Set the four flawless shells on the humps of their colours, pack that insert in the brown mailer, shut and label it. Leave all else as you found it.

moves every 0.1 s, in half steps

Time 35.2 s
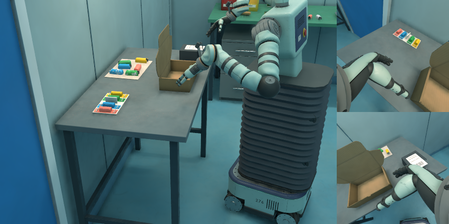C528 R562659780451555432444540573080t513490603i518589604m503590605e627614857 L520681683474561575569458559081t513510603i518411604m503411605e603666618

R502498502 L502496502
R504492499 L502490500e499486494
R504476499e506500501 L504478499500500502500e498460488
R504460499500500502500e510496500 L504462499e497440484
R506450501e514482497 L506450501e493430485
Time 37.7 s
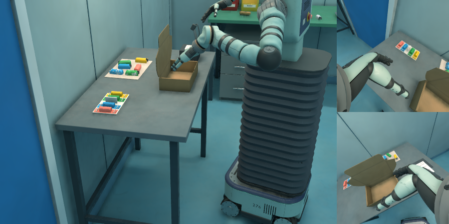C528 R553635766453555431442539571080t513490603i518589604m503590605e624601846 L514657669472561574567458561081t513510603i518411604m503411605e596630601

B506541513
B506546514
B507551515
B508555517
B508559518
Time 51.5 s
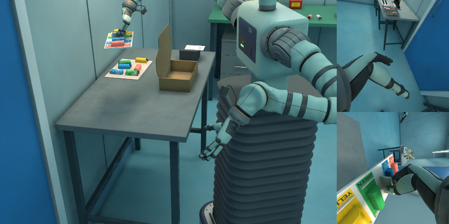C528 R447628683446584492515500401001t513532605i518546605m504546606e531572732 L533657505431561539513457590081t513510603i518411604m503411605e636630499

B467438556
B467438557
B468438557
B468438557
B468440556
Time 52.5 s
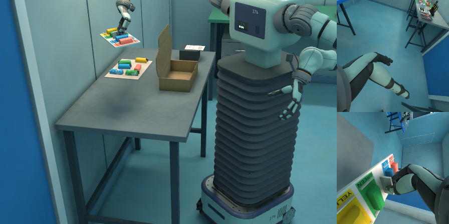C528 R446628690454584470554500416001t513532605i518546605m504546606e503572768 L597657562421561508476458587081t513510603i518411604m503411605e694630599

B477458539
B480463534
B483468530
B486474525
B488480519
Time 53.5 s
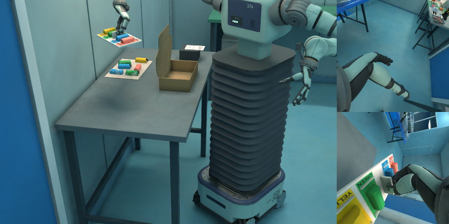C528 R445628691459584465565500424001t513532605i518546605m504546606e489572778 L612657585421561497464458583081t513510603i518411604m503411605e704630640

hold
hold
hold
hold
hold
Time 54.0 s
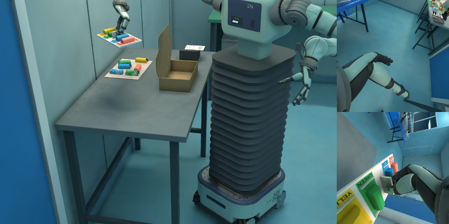C528 R445628691459584464565500424001t513532605i518546605m504546606e489572778 L612657585421561497464458583081t513510603i518411604m503411605e704630640

hold
R501500522
R501506551500502500500
R500514576e514522558
R496526587500502500500
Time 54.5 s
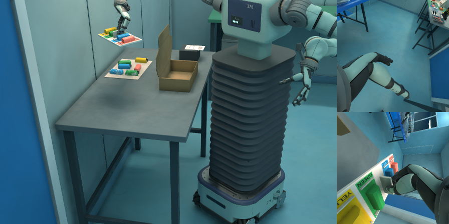C528 R444631703458584465564500423001t513532605i518546605m504546606e491574786 L612657585421561497464457583081t513510603i518411604m503411605e704630640

R495548581500504500500
R497566564500504500500
R498580541
R500590518502502500500
R501596506502504500500
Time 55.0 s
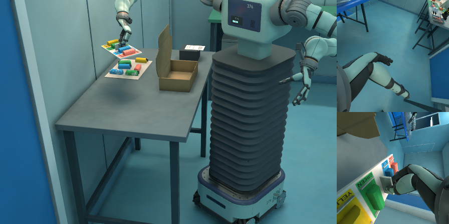C528 R443653715457584467562500421001t513532605i518546605m504546606e492581793 L612657585421561497464458583081t513510603i518411604m503411605e704630640

R503596503500504500500
R503594503
R502594502500504502500
R502594502
R502594502500502500500
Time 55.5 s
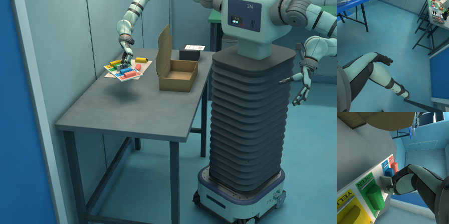C528 R443681715456584468559500419001t513532605i518546605m504546606e486594787 L612657585421561497464458583081t513510603i518411604m503411605e704630640

R502594502500502500500
R502592502e489566478
R502582502500502500500t500511496m500494497e493558477
R502568502
R502548502
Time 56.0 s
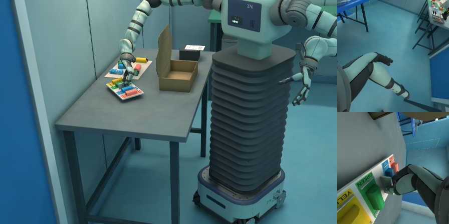C528 R444705715457584468558500419001t513532605i518546605m504545606e483611780 L612657585421561497464458583081t513510603i518411604m503411605e704630640

R502530502t500509497i500494498m500496498
R502512500t500503499i500498499m500499499
Rt500499500i500501500m500501500
Rt500499500i500502500m500502500
Rt500499500i500502500m500502500
R502498502t500498500i500502500m500503500
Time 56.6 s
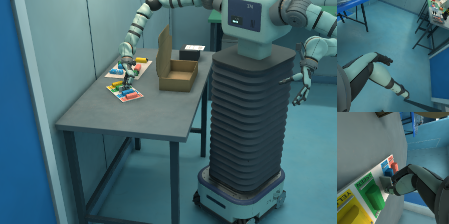C528 R443708715456584468558500419006t513530605i518549605m504548606e483615779 L612657585421561497464458583081t513510603i518411604m503411605e704630640

Rt500495500i500505500m500506500
Rt500494500i500506500m500507500
hold
hold
hold
hold
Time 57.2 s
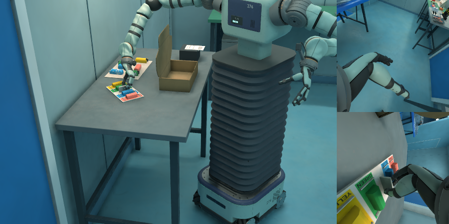C528 R444708715456584468558500419018t513524605i518555605m504555606e483615779 L612657585421561497464458583081t513510603i518411604m503411605e704630640

R500492502
R500472502
R502452508500502500500t500499500i499501500m500501500
R501450535500510500500t500493500i499507500m500507500
R502458565500518500500t500488500i500512500m500512500
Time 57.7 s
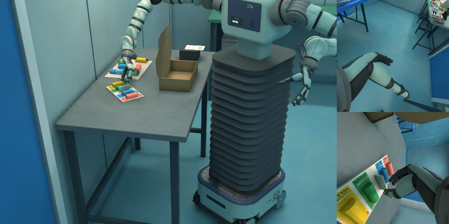C528 R443700719455584470555500417022t513522605i518557605m504557606e484608784 L612657585421561497464458583081t513510603i518411604m503411605e704630640

R500476586500522498500t500489500i500511500
R500494596499524496500
R499500600500526498500
R498502598502526498500
R498500598502528498500
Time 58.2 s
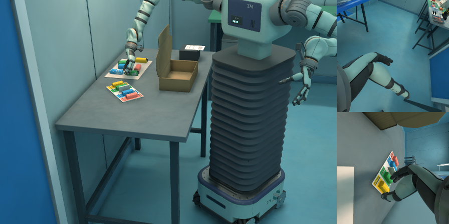C528 R442698748451585483531500405043t513512605i518567605m504567606e491603800 L612657585421561497464458583081t513510603i518411604m503411605e704630640

R500500598500528498500
R501500600500526498500
R499500600502526498500
R498502598502528498500
R498502598502528498500
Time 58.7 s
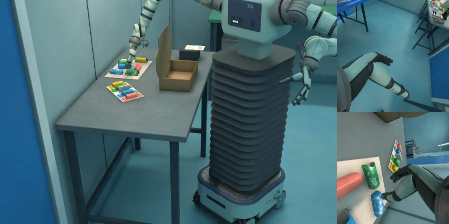C528 R442699776450587497505499400043t513511605i518568605m504567606e498599808 L612657585421561497464458583081t513510603i518411604m503411605e704630640

R498500597502526498500
R498500588502524498500
R500500569500518498500
R500498549500512500500
R499498525
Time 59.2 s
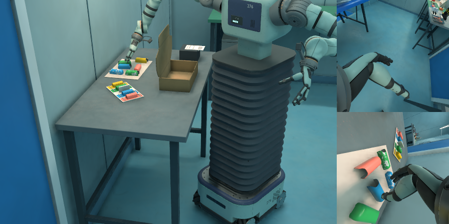C528 R441700796452587505488500401043t513511605i518568605m504567606e500599811 L612657585421561497464458583081t513510603i518411604m503411605e704630640

R501498506502502500500
hold
hold
hold
hold
R486522503500502500500e485526487
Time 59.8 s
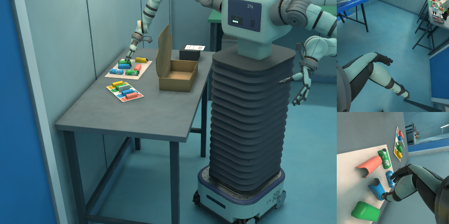C528 R441700796452588506488500401043t513511605i518568605m504567606e500598811 L612657585421561497464458583081t513510603i518411604m503411605e704630640

R473546506
R472546504
R480536502t500505500i500497500m500496500
R490518500t500508500i500495500m500494500
R498504500i500495500m500494500
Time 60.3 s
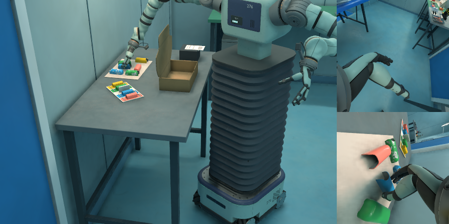C528 R435711797452588506487500401037t513515605i518565606m504564606e496611806 L612657585421561497464458583081t513510603i518411604m503411605e704630640

R502498500t500506500i500495500m500494500
Rt500506500i500494500m500494500
Rt500506500i500494500m500494500
R500498498t500501499i500497500m500499499
Rt500505498i500497499m500498498
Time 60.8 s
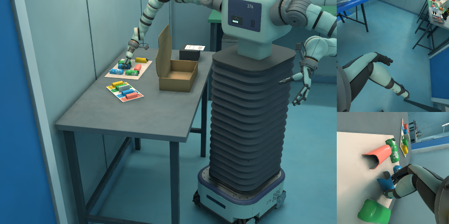C528 R435711797452588507487500401025t513520605i518559606m504558606e496611806 L612657585421561497464458583081t513510603i518411604m503411605e704630640

Rt501510497i500496498m500497498
Rt501514497i500494498m500496499
R500492502t501512497
R502470502i500493499
R503446495m500495499
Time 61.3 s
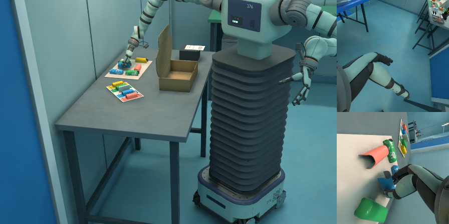C528 R435707797452588507487500401023t513522604i518559605m504558605e496609807 L612657585421561497464458583081t513510603i518411604m503411605e704630640

R504430472498494500500
R507430447498488500500
R512456422500482500500
R514484403500478500500
R515496395500478500500
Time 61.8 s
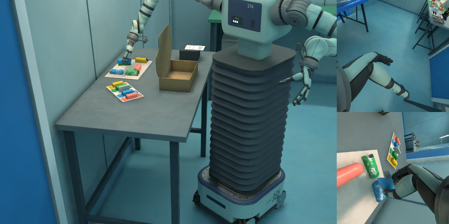C528 R438696780451587501499500400023t513522604i518559605m504558606e498597808 L612657585421561497464458583081t513510603i518411604m503411605e704630640

R516498394500476500500
R516498394498476498500
R516498394498476498500
R515496395500476500500
R516496394500476500500
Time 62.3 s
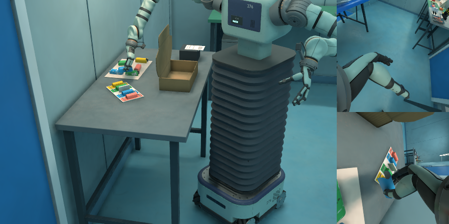C528 R443696747453587489524500403023t513522604i518559605m504558606e493600802 L612657585421561497464458583081t513510603i518411604m503411605e704630640

R516498394500478500500
R516498394500478500500
R516496394498476500500
R515498397498476500500e467504429
R514504401500478500500e470508427
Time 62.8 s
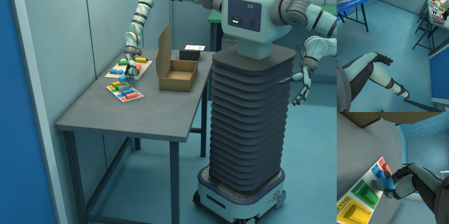C528 R447696720456587479543500410023t513522604i518559605m504558606e485603787 L612657585421561497464458583081t513510603i518411604m503411605e704630640

R513510409500480500500
R511526445500488500500
R506534480
R504522499
hold
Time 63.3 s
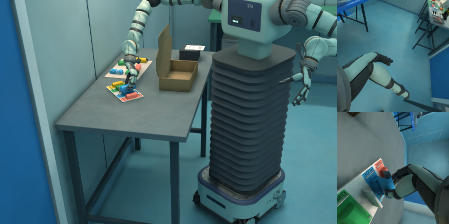C528 R449703707458587475552500414023t513522604i518559605m504558606e481609776 L612657585421561497464458583081t513510603i518411604m503411605e704630640

hold
hold
R500512500
R498528500
R498528500
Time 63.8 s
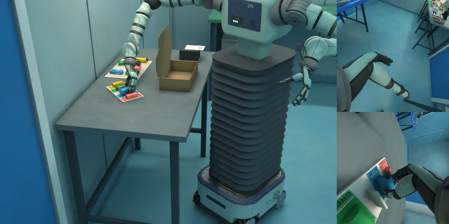C528 R449707706458587475552500414023t513522604i518559605m504558606e482613775 L612657585421561497464458583081t513510603i518411604m503411605e704630640

R500524502t500508499i500495499m500497499
R503512503t500503500i500498500m500499500
R502500502500500500500t500499500i500501500m500501500
Ri500502500m500502500
Rt500499500i500502500m500502500
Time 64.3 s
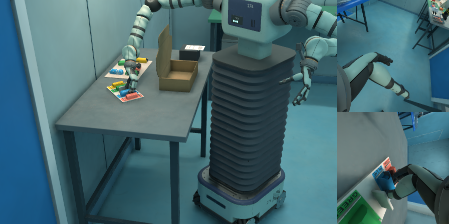C528 R449710707458587475552500414027t513520605i518560605m503559606e482616774 L612657585421561497464458583081t513510603i518411604m503411605e704630640

Rt501498500i500503500m500503500
Rt501496500i500503500m500503500
Ri500502500
hold
Rt500497500
R500494502t500497499
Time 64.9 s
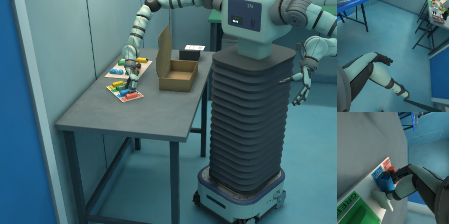C528 R449710707458587475552500414032t513517605i518562605m503562606e482616775 L612657585421561497464458583081t513510603i518411604m503411605e704630640

R500474502
R501450506t500496500i500502500m500503500
R506440527500504500500t500495501i500505500m500506500
R511444553500510500500
R514466577500516498500t500498500m500503499
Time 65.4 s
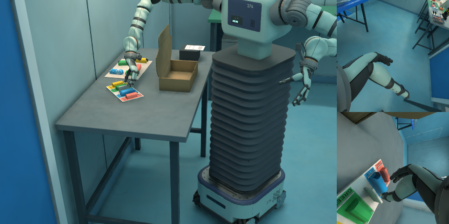C528 R449698713457587477548501412043t513511605i518567605m503567606e483605783 L612657585421561497464457583081t513510603i518411604m503411605e704630640

R516490595500520498500
R515500601498520500500
R515502599498520500500
R515500599500522500500
R515500601500522500500
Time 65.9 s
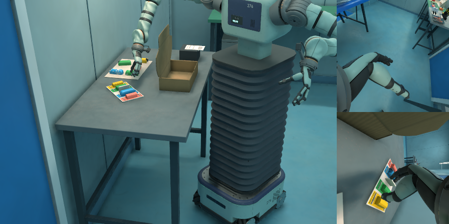C528 R453698740454587486529500404044t513511604i518568605m503568605e494602803 L612657585421561497464458583081t513510603i518411604m503411605e704630640

R517500599500520500500
R519502598500520500500
R517502601500522500500
R515502601500522500500
R515502599502522500500
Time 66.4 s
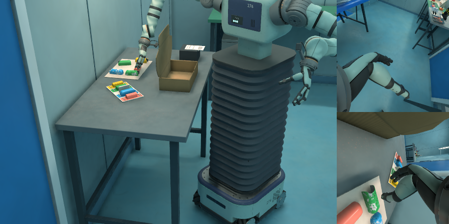C528 R457698768452587495509499400044t513511604i518568605m503568605e502595812 L612657585421561497464458583081t513510603i518411604m503411605e704630640

R515502599502522500500
R515500599500522500500
R517500599500522500500
R517500599500522500500
R515500599500520500500
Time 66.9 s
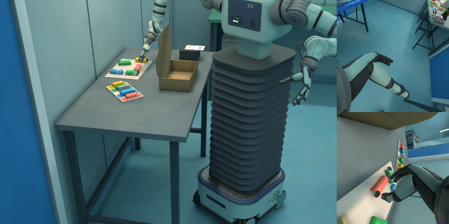C528 R461699796452588505488499401044t513511604i518568605m503568605e505591814 L612657585421561497464458583081t513510603i518411604m503411605e704630640

R514500597502520500500
R515500589502520500500
R511500569500516502500
R508500549500510502500
R503498524
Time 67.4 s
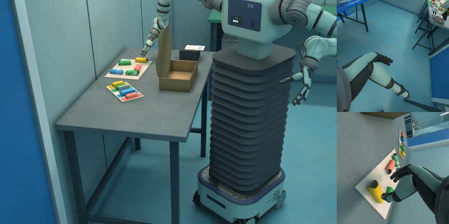C528 R464700818453587512473499404044t513511604i518568605m503568605e506593816 L612657585421561497464458583081t513510603i518411604m503411605e704630640

R501498506502502500500
hold
hold
hold
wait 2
R500498498
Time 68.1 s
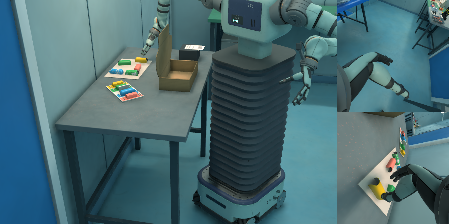C528 R464700819453587514472500404044t513511604i518568605m503568605e506593816 L612657585421561497464458583081t513510603i518411604m503411605e704630640

hold
hold
hold
R487522505
R473546510
R475546509
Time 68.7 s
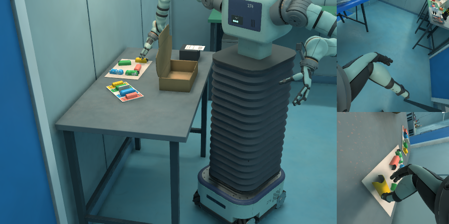C528 R461707820454588513472500404044t513511604i518568605m503568605e506600817 L612657585421561497464458583081t513510603i518411604m503411605e704630640

R481534506t500503500i500497500m500498500
R488518502t500506500i500495500m500495500
R496504499i500495500
Rt500505500i500495500m500495500
R501496496t500504500i500494500m500496500
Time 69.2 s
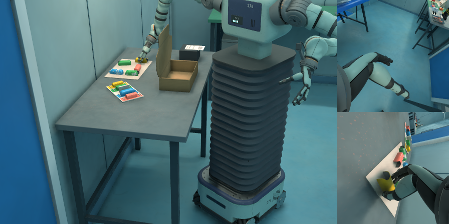C528 R458711821453587514472500404032t513517604i518561606m503562605e506606818 L612657585421561497464458583081t513510603i518411604m503411605e704630640

Rt500504500i500494500m500496500
Rt499504500i500494500m500496500
Rt499499500i500499500m500496500
Rt500499500m500496501
R500498500m500496501
